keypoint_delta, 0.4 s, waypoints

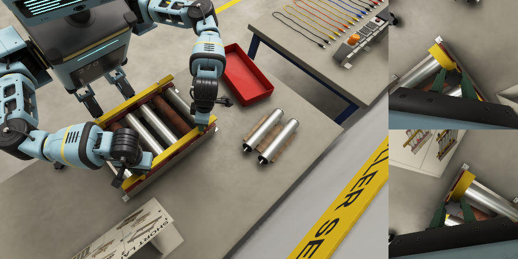R -166 766 263, 0 100 0, -99 0 10, 33. L 52 766 451, 0 100 0, -15 0 -99, 33. Base. Camera 1716, 3 87 49, 100 -3 0

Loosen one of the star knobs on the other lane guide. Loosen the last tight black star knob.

R500499499476500538524500462 L497499501543499521465500477 B500500500
